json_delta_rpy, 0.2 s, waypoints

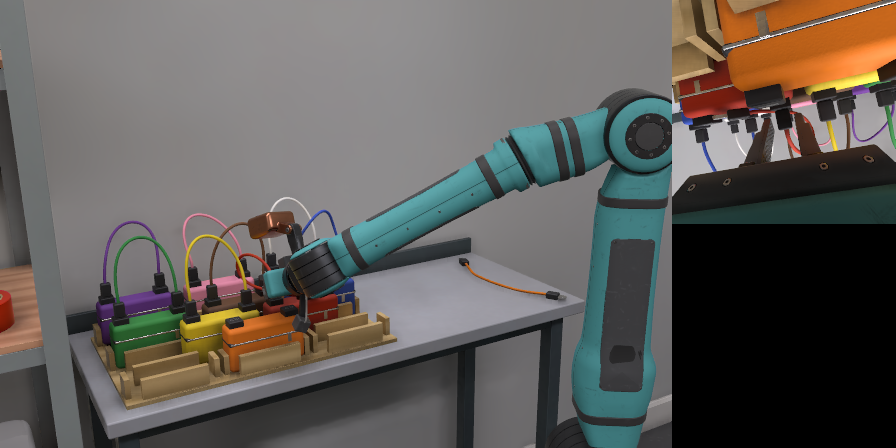R 612 227 129, 84 -30 -45, 33 94 0, 30. Base. Camera -441 1145 645, 67 -69 -27, -72 -69 -3

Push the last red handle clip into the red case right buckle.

{"arm": {"position": {"x": -16.9, "y": 2.8, "z": 22.6}, "rotation": {"roll": -1.3, "pitch": 6.0, "yaw": 2.4}}, "base": {"forward": -0.1, "left": -0.1, "turn_left": 0.0}}
